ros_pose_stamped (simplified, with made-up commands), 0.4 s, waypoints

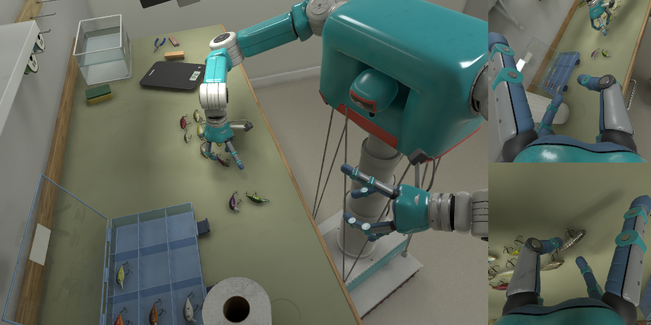R 470 -233 41, 1 -4 -100, 99 14 0, 33, tips 0 -23 123, 95 0 110, 0 23 123, -95 0 110. L 454 254 269, 44 -81 -38, -87 -50 5, 36, tips 0 25 123, 95 0 110, 0 -25 123, -95 0 110. Camera 813 495 801, -35 -61 -71, -83 56 -7
right_pose: {position: {x: 0.4702, y: -0.2329, z: 0.0415}, orientation: {x: 0.656, y: 0.755, z: -0.012, w: 0.017}}
right_gripper: {position: 0.0331}
right_thumb: {thumb_x: 0.0000, thumb_y: -0.0233, thumb_z: 0.1235}
right_index: {index_x: 0.0945, index_y: 0.0000, index_z: 0.1101}
right_middle: {middle_x: 0.0000, middle_y: 0.0232, middle_z: 0.1233}
right_ring: {ring_x: -0.0946, ring_y: 0.0000, ring_z: 0.1100}
left_pose: {position: {x: 0.4541, y: 0.2541, z: 0.2694}, orientation: {x: 0.726, y: -0.402, z: 0.472, w: 0.299}}
left_gripper: {position: 0.0358}
left_thumb: {thumb_x: 0.0000, thumb_y: 0.0246, thumb_z: 0.1232}
left_index: {index_x: 0.0951, index_y: 0.0000, index_z: 0.1096}
left_middle: {middle_x: 0.0000, middle_y: -0.0245, middle_z: 0.1231}
left_ring: {ring_x: -0.0951, ring_y: 0.0000, ring_z: 0.1096}

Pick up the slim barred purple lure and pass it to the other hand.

right_pose: {position: {x: 0.4703, y: -0.2349, z: 0.0081}, orientation: {x: 0.656, y: 0.754, z: -0.013, w: 0.018}}
right_gripper: {position: 0.0329}
right_index: {index_x: 0.0965, index_y: 0.0000, index_z: 0.1082}
right_middle: {middle_x: 0.0000, middle_y: 0.0228, middle_z: 0.1232}
right_ring: {ring_x: -0.0960, ring_y: 0.0000, ring_z: 0.1089}
left_pose: {position: {x: 0.4539, y: 0.2540, z: 0.2695}, orientation: {x: 0.726, y: -0.402, z: 0.472, w: 0.299}}
left_gripper: {position: 0.0361}
left_thumb: {thumb_x: 0.0000, thumb_y: 0.0249, thumb_z: 0.1235}
left_index: {index_x: 0.0968, index_y: 0.0000, index_z: 0.1080}
left_middle: {middle_x: 0.0000, middle_y: -0.0248, middle_z: 0.1236}
left_ring: {ring_x: -0.0968, ring_y: 0.0000, ring_z: 0.1080}
